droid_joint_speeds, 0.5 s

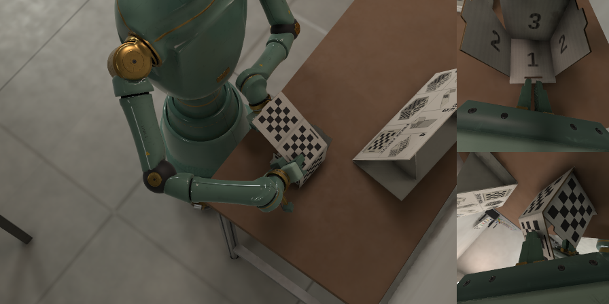R joints 60 34 -55 79 135 -83 80, 522 -79 147, -9 84 -54, -52 -50 -69, 0. L joints 28 8 -66 114 26 -111 90, 408 -33 44, 64 -14 -75, -22 -98 0, 8. Torso joints 353. Base. Camera 883 -630 1759, -30 25 -92, 74 67 -6

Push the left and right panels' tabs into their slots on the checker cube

[0.00, 0.00, -0.01, 0.00, -0.02, 0.01, 0.02, 1.00, 0.20, 0.82, 0.11, 0.45, 0.54, 0.71, -0.78, 1.00, 0.000, 0.000, 0.000, 0.000]
